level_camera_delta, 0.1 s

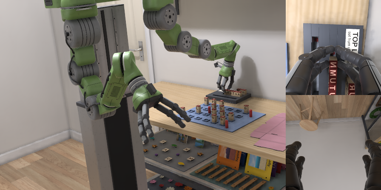R 25 435 1105, 44 71 -55, 77 0 63, 126, tips 18 -74 147, 18 74 147, -18 74 147, -18 -74 147. L 404 662 2227, -17 96 22, 73 -2 68, 0, tips 18 9 146, 18 -5 146, -18 -15 147, -18 16 147. Base. Camera 1518, -3 28 96, 99 10 0

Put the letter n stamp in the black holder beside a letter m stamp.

R500500500500500500500 L500496499500500500526t500514501i500481501m500494500r500506500
